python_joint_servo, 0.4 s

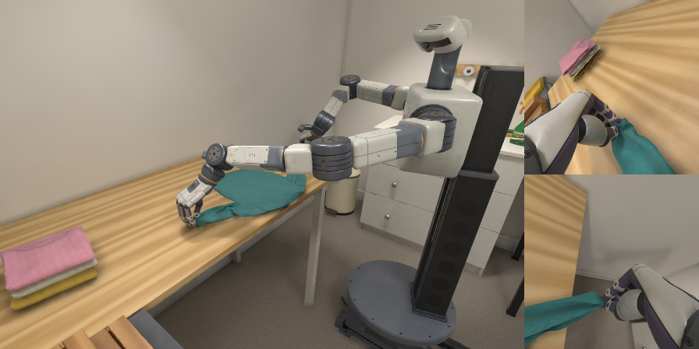R joints 96 33 -111 115 -122 95 -50, 511 -156 803, 0 0 -100, 71 -70 0, 0, tips 13 39 125, 22 50 126, 3 49 126, -12 47 121, -27 49 109. L joints 84 47 -95 55 58 -62 67, 709 506 803, -1 -1 -100, -67 -74 1, 0, tips 15 -39 125, 21 -52 126, 1 -49 126, -12 -46 122, -28 -49 109. Torso joints 577. Base. Camera 232 1142 1315, 33 -85 -42, -93 -36 1
right.servo_j([1.671, 0.568, -1.939, 2.012, -2.132, 1.662, -0.865])
right.gripper.move(0.000)
right.move_thumb(0.013, 0.039, 0.125)
right.move_index(0.022, 0.050, 0.126)
right.move_middle(0.003, 0.049, 0.126)
right.move_ring(-0.012, 0.047, 0.121)
right.move_little(-0.027, 0.049, 0.109)
left.servo_j([1.472, 0.827, -1.657, 0.961, 1.018, -1.087, 1.170])
left.gripper.move(0.000)
left.move_thumb(0.015, -0.039, 0.125)
left.move_index(0.021, -0.052, 0.126)
left.move_middle(0.001, -0.049, 0.126)
left.move_ring(-0.012, -0.046, 0.122)
left.move_little(-0.028, -0.049, 0.109)
torso.move(0.577)
base.move(0.000, 0.000, 0.000)

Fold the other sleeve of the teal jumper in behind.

right.servo_j([1.671, 0.568, -1.939, 2.013, -2.133, 1.663, -0.864])
right.gripper.move(0.001)
right.move_thumb(0.019, 0.076, 0.105)
right.move_index(0.018, 0.029, 0.115)
right.move_middle(0.005, 0.039, 0.120)
left.servo_j([1.504, 0.730, -1.617, 0.834, 1.068, -1.071, 0.990])
left.move_thumb(0.020, -0.075, 0.106)
left.move_index(0.019, -0.032, 0.116)
left.move_middle(0.005, -0.038, 0.120)
